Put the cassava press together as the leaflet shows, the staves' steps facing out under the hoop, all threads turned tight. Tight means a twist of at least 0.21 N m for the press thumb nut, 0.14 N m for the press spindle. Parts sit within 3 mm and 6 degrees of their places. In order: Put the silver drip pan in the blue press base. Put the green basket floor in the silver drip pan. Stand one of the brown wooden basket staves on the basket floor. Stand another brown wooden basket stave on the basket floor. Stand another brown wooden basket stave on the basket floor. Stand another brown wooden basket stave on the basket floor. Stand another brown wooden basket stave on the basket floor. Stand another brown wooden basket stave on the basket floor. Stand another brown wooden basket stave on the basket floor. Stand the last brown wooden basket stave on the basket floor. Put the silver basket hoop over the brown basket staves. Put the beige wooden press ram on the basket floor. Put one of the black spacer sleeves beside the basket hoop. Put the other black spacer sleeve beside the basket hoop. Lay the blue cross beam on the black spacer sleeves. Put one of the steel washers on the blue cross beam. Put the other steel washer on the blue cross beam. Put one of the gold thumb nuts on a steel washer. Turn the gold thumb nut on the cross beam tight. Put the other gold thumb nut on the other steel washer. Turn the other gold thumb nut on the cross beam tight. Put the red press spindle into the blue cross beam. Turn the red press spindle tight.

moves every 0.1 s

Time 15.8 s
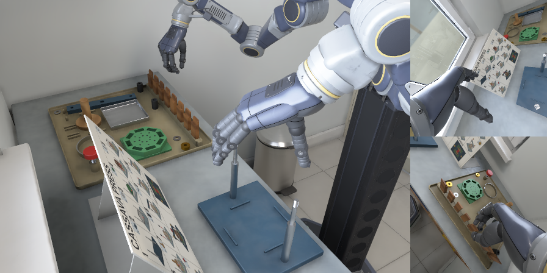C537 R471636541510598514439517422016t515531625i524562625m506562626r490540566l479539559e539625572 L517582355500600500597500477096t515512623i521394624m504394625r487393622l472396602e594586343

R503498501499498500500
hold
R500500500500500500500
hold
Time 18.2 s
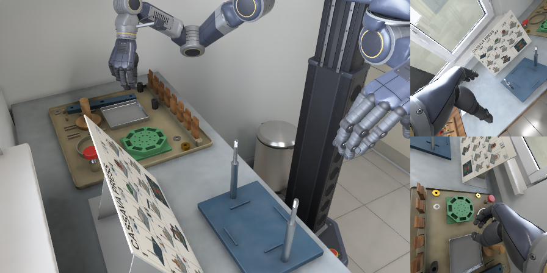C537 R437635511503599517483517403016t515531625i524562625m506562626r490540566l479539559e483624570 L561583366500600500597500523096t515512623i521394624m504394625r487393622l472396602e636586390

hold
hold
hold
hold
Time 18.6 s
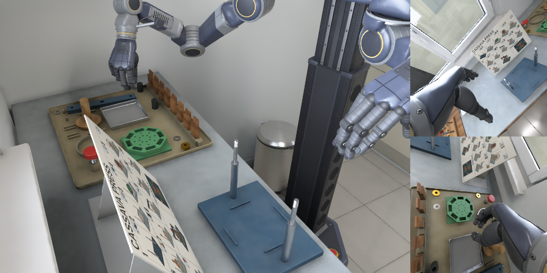C537 R437635511503599517483517403016t515531625i524562625m506562626r490540566l479539559e483624570 L561583366500600500597500523096t515512623i521394624m504394625r487393622l472396602e636586390

R499504501500497500500
R498511502500493500500
R496519503500488500500
R494525504500483500500
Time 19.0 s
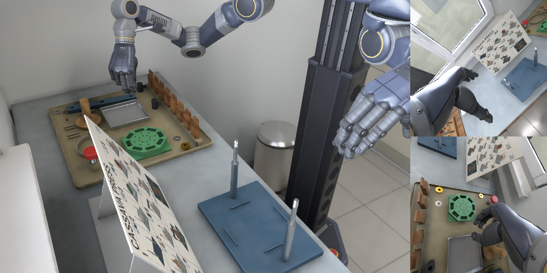C537 R436640511501599517494517402016t515531625i524562625m506562626r490540566l479539559e483625570 L561583366500600500597500523096t515512623i521394624m504394625r487393622l472396602e636586390

R493532504500478500500
R492537505500476500500
R491537505500476500500
R492534505500477501500
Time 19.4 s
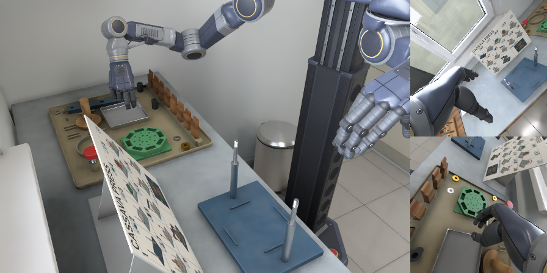C537 R432654513496598517523517404016t515531625i524562625m506562626r490540566l479539559e483626567 L561583366500600500597500523096t515512623i521394624m504394625r487393622l472396602e636586390

R494529504500482501500
R496524503500488500500e496498497
R498519502500493500500e498499498
R499515501e501502498
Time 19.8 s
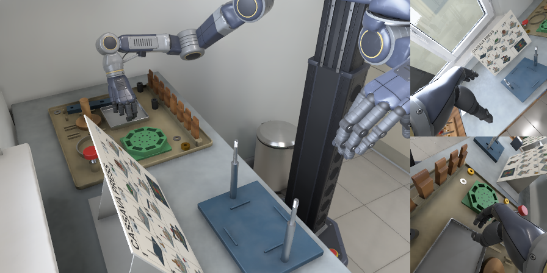C537 R429666514492598516546517413016t515531625i524562625m506562626r490540566l479539559e481626566 L561583366500600500597500523096t515512623i521394624m504394625r487393622l472396602e636586390

R501509500
hold
hold
hold
hold
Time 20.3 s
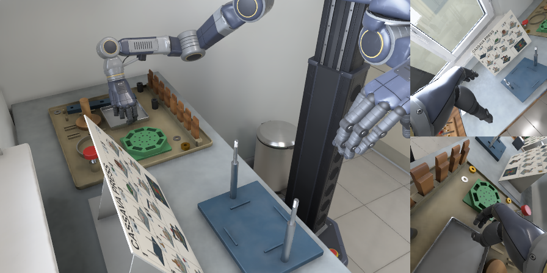C537 R429670514492598515546517413016t515531625i524562625m506562626r490540566l479539559e482627565 L561583366500600500597500523096t515512623i521394624m504394625r487393622l472396602e636586390

R501504501
R501509501499500501500t500505500i500497501m500495500
R501512501t500506500
R501511501t500506500i500495500m500494500
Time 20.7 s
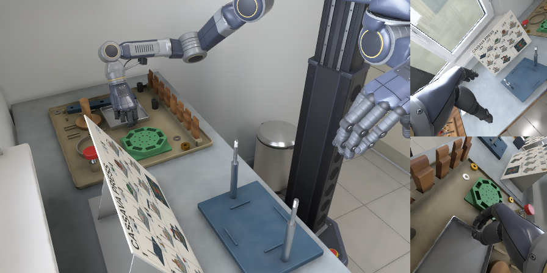C537 R429674514491599515546517413008t515535625i524559626m506558626r490540566l479539559e483628565 L561583366500600500597500523096t515512623i521394624m504394625r487393622l472396602e636586390

R501506500t500505500i500493500m500494500
Rt500505500i500493500m500494500
Rt500500499i500494499m500495499
Rt500506498i499498498m500498498
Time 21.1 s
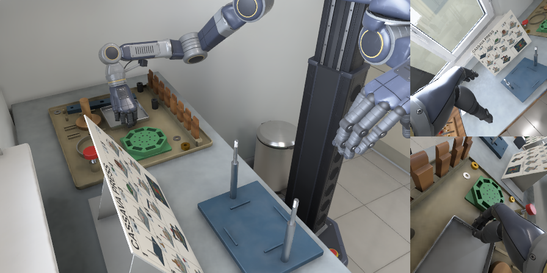C537 R429675514491599515546517413001t515537625i524553626m506553626r490540566l479539559e483629565 L561583366500600500597500523096t515512623i521394624m504394625r487393622l472396602e636586390

Rt501514495i498496497m500496496r500500497l500500498
Rt502521492i498494497m499493496
Rm499492496r500500497l501500497
R501499501t502517493i498492497r500500497
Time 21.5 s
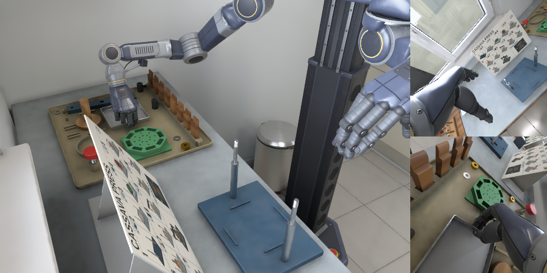C537 R429675514491599515546517413000t515540624i524553625m506553625r490540563l479539556e483629565 L561582366500600500597500523096t515512623i521394624m504394625r487393622l472396602e636586390

R501498501r500500497l501501498
R501491501r500500497l500500498
R501481500
R503468496500502500500r500501497l500500498
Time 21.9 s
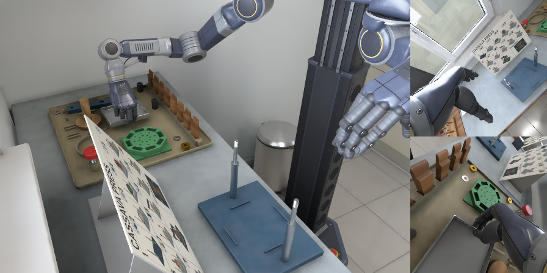C537 R430669513492599515546517413000t515539624i523553625m506553625r490539560l479540554e483628565 L561582366500600500597500523096t515512623i521394624m504394625r487393622l472396602e636586390

R507458490500504500500
R514453480501507500500e492491500
R520452472501511500500i499494497r500501498l500501498e491491497
R522452468500512500500e489492493
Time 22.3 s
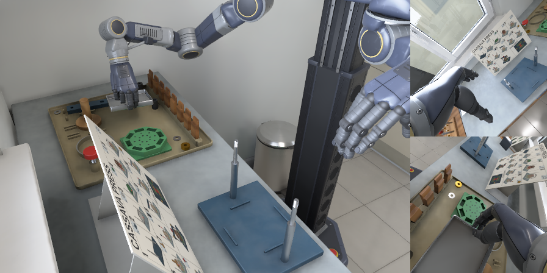C537 R435652506493599516537517409000t515538624i523553625m506553625r490541558l479540552e480625565 L561582366500600500597500523096t515512623i521394624m504394625r487393622l472396602e636586390

R522453467500512500500e485489491
R522453467500512500500t501519492i499494498r499501499l500501499e481479495
R522453468500513500500e479474493
R523453468500513499500e477471489
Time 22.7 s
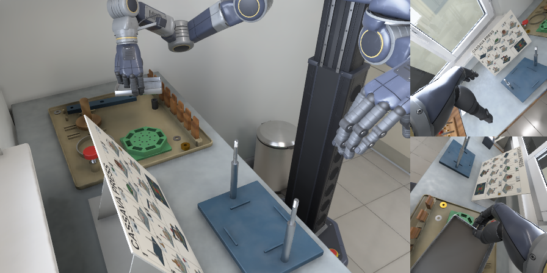C537 R446628489496599517517517403000t515539624i523553625m506553625r490542556l478542551e472617562 L561582366500600500597500523096t515512623i521394624m504394625r487393622l472396602e636586390

R523454468500512499500t501519493r500502499e476465488
R524456466500513500500e477465481
R526460463500515500500e479468472
R528467459500516499500e481471465
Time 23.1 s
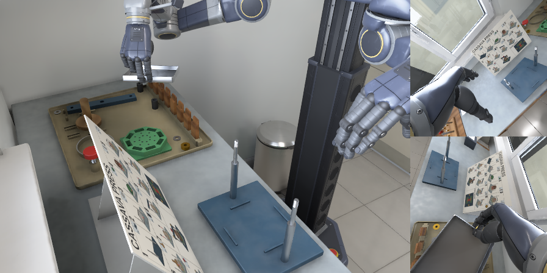C537 R457610473500599517496517401000t515539624i523553625m506553625r490543555l478542551e463602554 L561583366500600500597500523096t515512623i521394624m504394625r487393622l472396602e636586390

R530473456500517499500e484473460
R532481453500518500500e488475455
R533489452500518500500e493477451
R533495451500519500500e497480450
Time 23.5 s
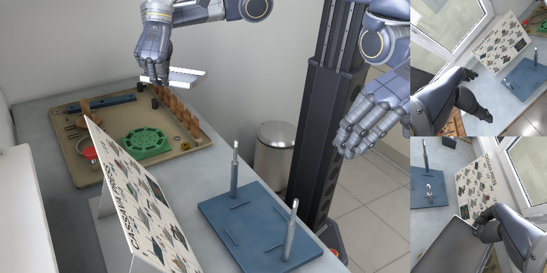C537 R471603452505599516470517406000t515539624i523553625m506553625r490543555l478542550e457591534 L561582365500600500597500523096t515512623i521394624m504394625r487393622l472396602e636586390

R533498451500519500500e502481447
R534499451500519500500e508482444
R534499451499519500500e514483443
R534499451499519500500e520485443
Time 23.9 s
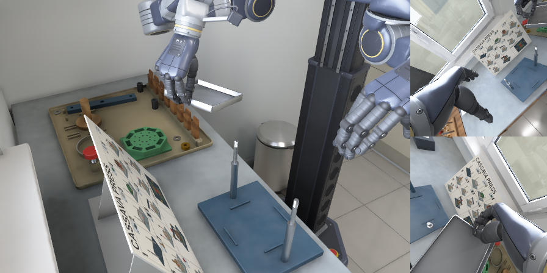C537 R484603432508599514448517416000t515539624i523553625m506553625r490543555l478542550e461582510 L561583365500600500597500523096t515512623i521394624m504394625r487393622l472396602e636586390

R534499452500519499500e526485442
R533499452500519499500e533486445
R533501452500519500500e539487448
R532507453499518500500e543492452
